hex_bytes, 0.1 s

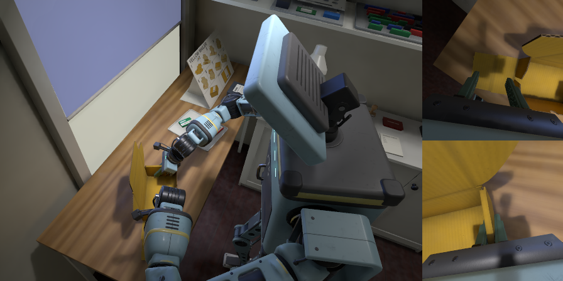R -153 963 663, -56 82 -6, -9 1 100, 9. L -111 879 371, -26 97 -3, -6 1 100, 56. Base. Camera 987, 6 74 67, 100 -8 0

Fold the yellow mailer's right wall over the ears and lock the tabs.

800800800800800800F187F46C281A81680D7F77D9800800800
